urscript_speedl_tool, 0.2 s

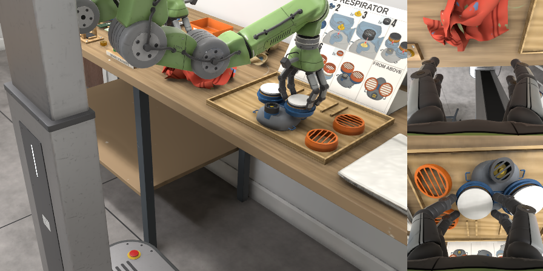R 267 627 1266, 0 100 0, -67 0 75, 67, tips 19 -42 146, 18 41 146, -18 41 146, -18 -41 146. L -89 569 1526, 0 100 0, 61 0 -79, 126, tips 18 74 147, 18 -74 147, -18 -74 147, -18 74 147. Base. Camera 716, 0 51 86, 100 0 0

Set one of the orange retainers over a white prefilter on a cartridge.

speedl(in_tool([-0.017, -0.018, -0.076, 0.00, 0.00, 0.00]), a=5) # right
rq_move(119) # right
set_thumb([0.000, 0.000, 0.000]) # right
set_index([0.000, 0.000, 0.000]) # right
set_middle([0.000, 0.000, 0.000]) # right
set_ring([0.000, 0.000, 0.000]) # right
speedl(in_tool([0.000, 0.000, 0.000, 0.00, 0.00, 0.00]), a=5) # left
rq_move(0) # left
set_thumb([0.000, 0.000, 0.000]) # left
set_index([0.000, 0.000, 0.000]) # left
set_middle([0.000, 0.000, 0.000]) # left
set_ring([0.000, 0.000, 0.000]) # left
set_base([0.000, 0.000, 0.00])
